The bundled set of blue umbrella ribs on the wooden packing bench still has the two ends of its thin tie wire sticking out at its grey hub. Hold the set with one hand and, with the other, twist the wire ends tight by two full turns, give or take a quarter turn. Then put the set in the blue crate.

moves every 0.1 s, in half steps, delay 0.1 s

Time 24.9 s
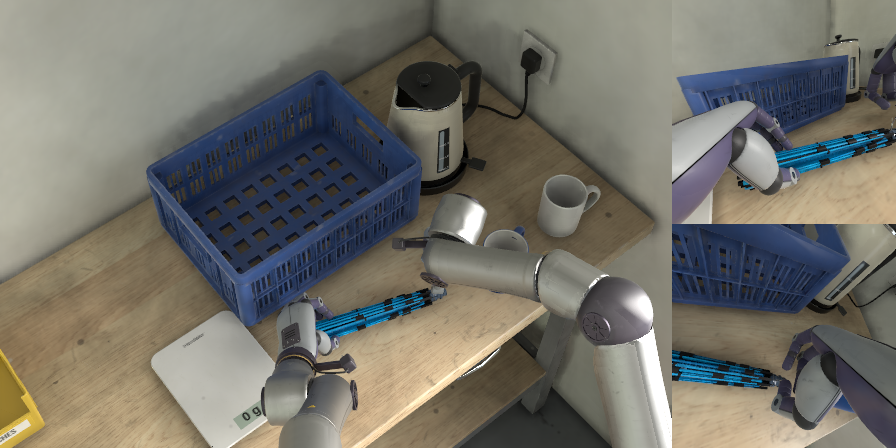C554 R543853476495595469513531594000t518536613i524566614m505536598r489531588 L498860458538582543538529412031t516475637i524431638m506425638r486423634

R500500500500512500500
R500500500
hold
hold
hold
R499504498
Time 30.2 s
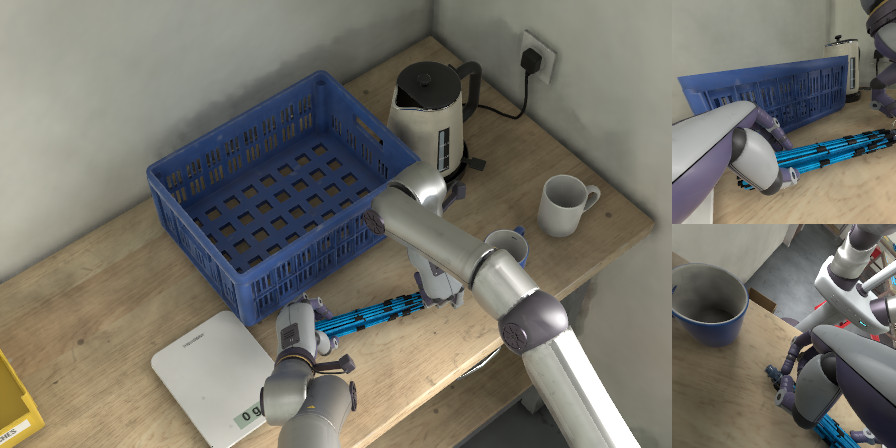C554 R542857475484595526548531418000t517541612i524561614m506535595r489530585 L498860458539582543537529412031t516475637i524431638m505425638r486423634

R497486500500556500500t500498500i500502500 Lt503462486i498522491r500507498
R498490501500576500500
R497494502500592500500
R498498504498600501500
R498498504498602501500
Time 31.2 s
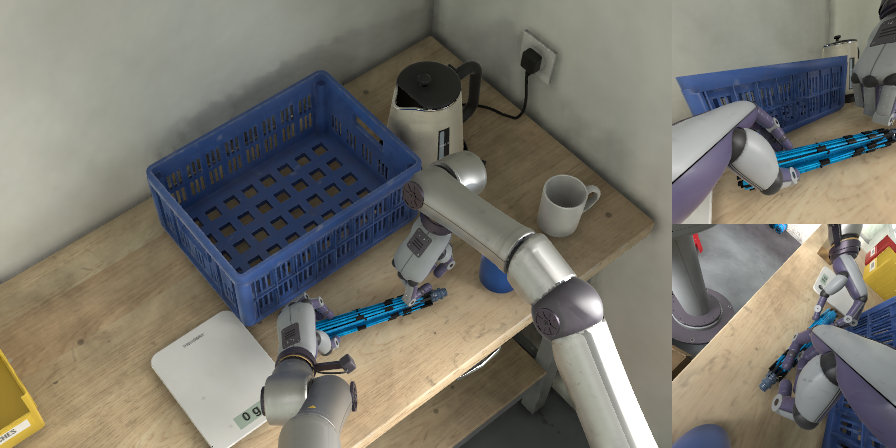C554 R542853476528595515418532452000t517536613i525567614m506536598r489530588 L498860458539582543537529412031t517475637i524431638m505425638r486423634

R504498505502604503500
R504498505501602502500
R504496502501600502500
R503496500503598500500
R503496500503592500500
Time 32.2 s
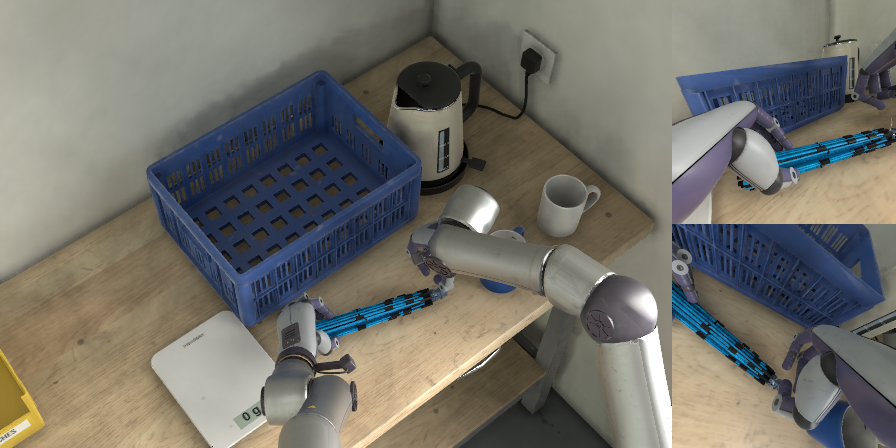C554 R543852476512595471463531587000t517536613i525567614m505536598r489530588 L498860458539582543537529412031t517475637i524431638m506425638r486423634

R500500500502502499500
hold
hold
hold
R500506500
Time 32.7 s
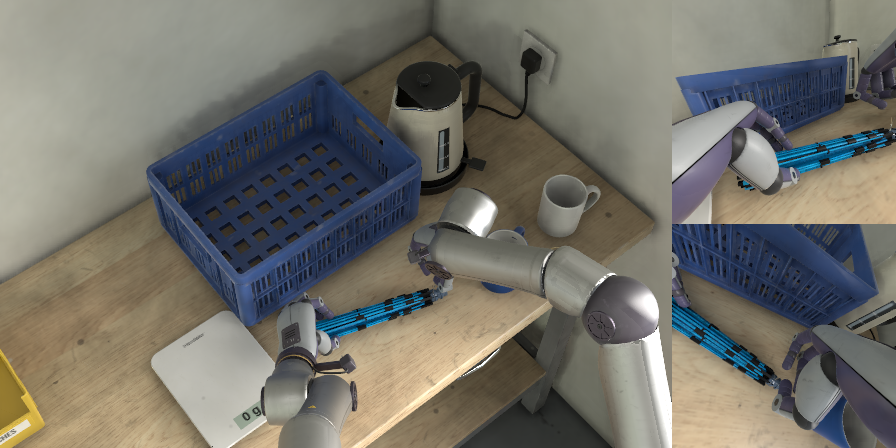C554 R543852476512595471465531588000t517536613i525567614m506536598r489530588 L498860458539582543537529412031t517475637i524431638m505425638r486423634

R501512502
R503518500
R502520499
R500520500
R500516500t500503500i500497500
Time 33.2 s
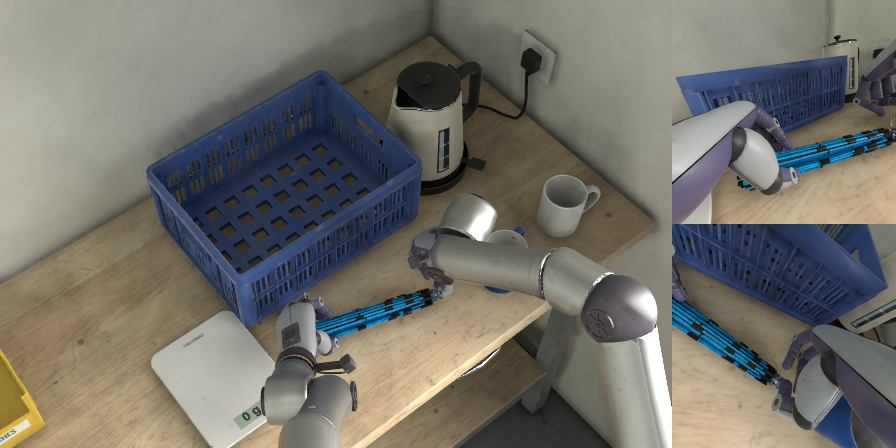C554 R544856476512595471465531588000t517536613i525567614m506536598r489530588 L498860458539582543537529412031t517475637i524431638m505425638r486423634

R500508500t500505500i500495500
hold
Ri500495500
Rt500499500i500495500
Rt500496500i500495500
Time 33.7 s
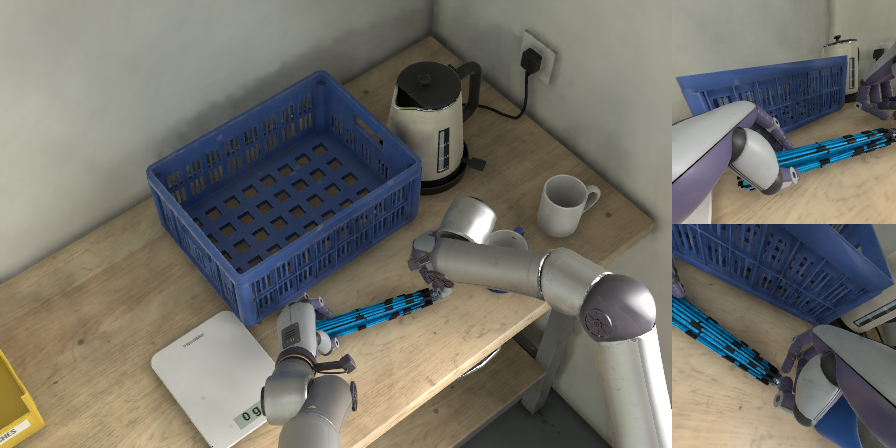C554 R544858476512595472465531588000t517540613i524560614m505536598r489530588 L498860458539582543537529412031t517475637i524431638m505425638r486423634

R500502500t500498500i500499500
Rt500502499i500499499m500500499r500500499
R500500500500496500500t501506498i500497497m500498495r500499495
R498500501500484500500t500504500i500497500m500500501r500500501
R498500501500470500500t500501501i500500501r500500502
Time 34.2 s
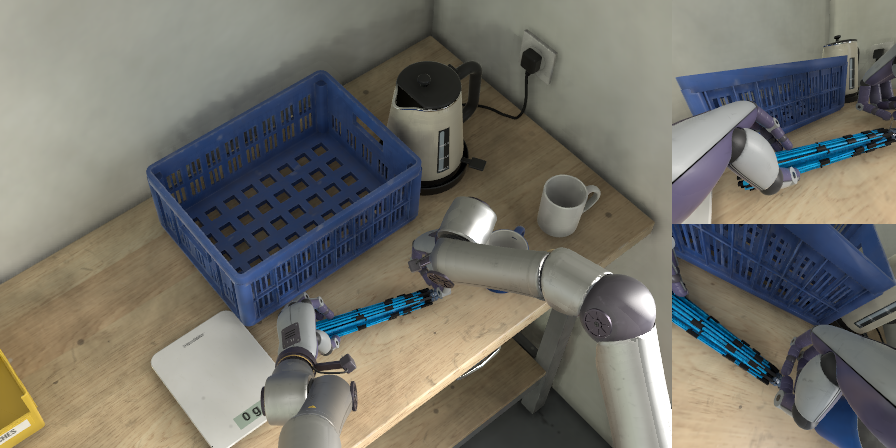C554 R544858476512595472463531587000t518542612i524556612m506535596r489530585 L498860458539582543537529412031t517475637i524431638m505425638r486423634

R498502501500448500500t500502499i500499500m500500501r500500501
R497502500500428500500i500499498m500499496r500499496
R497502500499416498500t500503498i500497498m500498495r500499495
R497504500499410498500m500498495r500499495
R498504497497404500500m500499495r500499496
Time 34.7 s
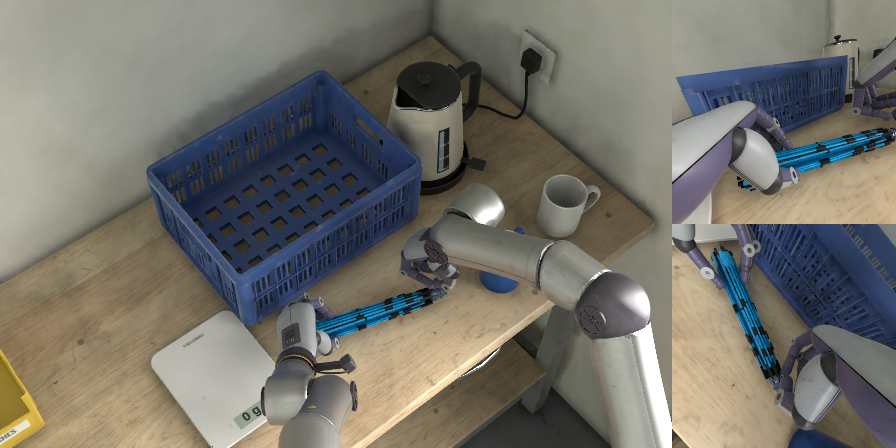C554 R543857476527595484419531550000t518542613i524557613m505534594r489529584 L498860458539582543537529412031t517475637i524431638m505425638r486424634

R498504497497396500500t500504498i500496498m500499496r500500496
R499504496497392500500t500505497i500495497m500499496r500500496
R499504496497392500500m500499496r500500496
R498504494499392498500t500505497i500497498m500499496r500500496
R498504494499392498500t501506497i500497498m500499496r500500496
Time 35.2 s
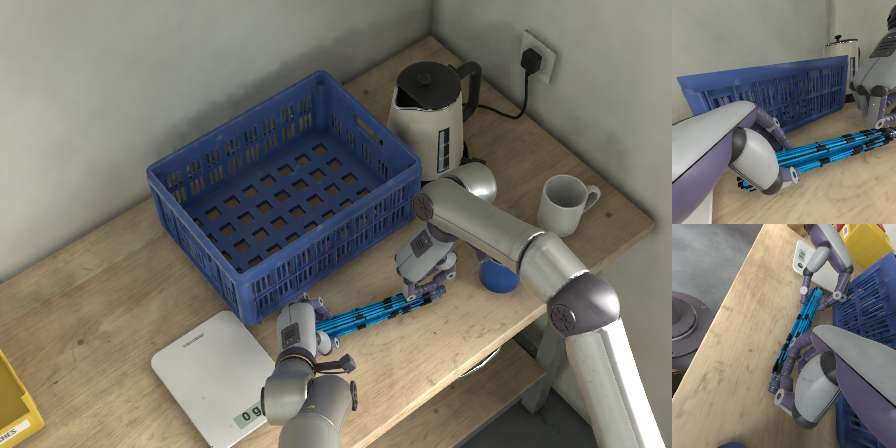C554 R543858476527595517418531452000t518542612i523554612m505533587r489529577 L498860458539582543537529412031t517475637i524431638m505425638r486424634

R498502494497392500500i500496498m500499496r500500496
R498502494499392498500t500507497m500500496r500500496
R500504493499394498500m500500496r500499497
R500504493499394496500t500508496i500495497m500500496r500499498
R501504494499400496500t500505498i500497499m500499496r500499498
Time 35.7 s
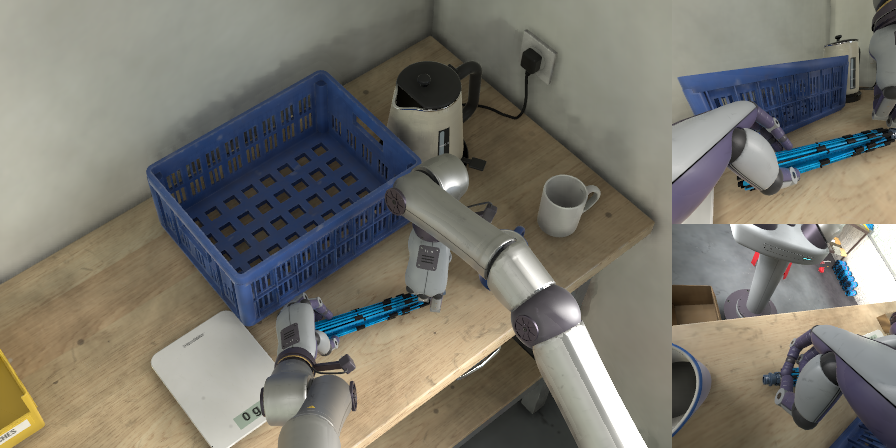C554 R543857476502595531488531406000t517543612i523553612m506532581r489528572 L497860458538582543537529412031t517475637i524431638m506425638r486424634

R500504497500412497500t500503499i500499500m500500501r500501500
R500504497499432498500m500501505r500501503
R500504497499452498500m500501507r500501506
R498504497500474497500m500501506r500500506
R498504497500490497500m500501504
